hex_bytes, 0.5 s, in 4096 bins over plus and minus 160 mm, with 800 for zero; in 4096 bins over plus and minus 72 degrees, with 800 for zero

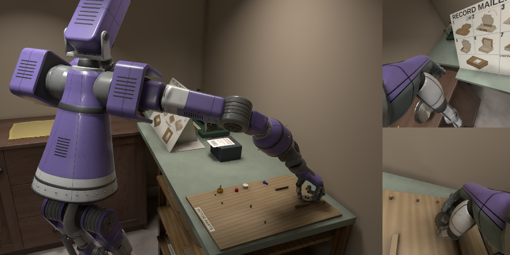R 477 700 1003, 1 100 0, 99 -1 -17, 33, tips 15 21 124, 24 69 126, 6 70 125, -10 40 59. L -342 480 1539, 0 100 0, -34 0 -94, 96, tips 15 12 123, 21 -106 124, 4 -106 125, -13 -107 122. Base. Camera 725, 2 39 92, 100 -4 0

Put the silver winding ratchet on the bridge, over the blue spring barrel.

84D7D26A78058017B9CE98008008008008008008008008008008117E0800800800800800800000800800800800800800800800800800800800800800800
